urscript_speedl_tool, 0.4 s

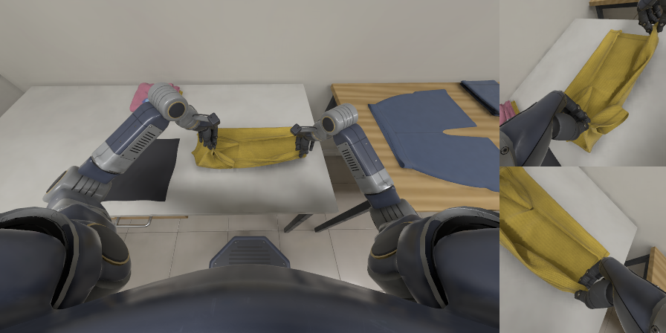R 201 549 376, 0 96 -27, -17 27 95, 0, tips 15 39 125, 21 54 126, 5 53 125, -12 47 121, -28 49 110. L -140 492 367, -2 96 -27, -37 -26 -89, 0, tips 14 -45 124, 21 -52 126, 4 -47 123, -13 -47 122, -28 -49 109. Base. Head 0 60. Camera 1414, 0 87 50, 100 0 0

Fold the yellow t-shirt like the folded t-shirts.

speedl(in_tool([-0.009, 0.046, -0.016, 0.21, 0.03, 0.04]), a=5) # right
rq_move(255) # right
set_thumb([0.000, 0.000, 0.000]) # right
set_index([0.000, 0.000, 0.000]) # right
set_middle([0.000, 0.000, 0.000]) # right
set_ring([0.000, 0.000, 0.000]) # right
set_little([0.000, 0.000, 0.000]) # right
speedl(in_tool([-0.043, -0.111, -0.033, -0.19, 0.08, -0.09]), a=5) # left
rq_move(255) # left
set_thumb([0.000, 0.000, 0.000]) # left
set_index([0.000, 0.000, 0.000]) # left
set_middle([0.000, 0.000, 0.000]) # left
set_ring([0.000, 0.000, 0.000]) # left
set_little([0.000, 0.000, 0.000]) # left
set_base([0.000, 0.000, 0.000])
set_head([0.00, 0.00])
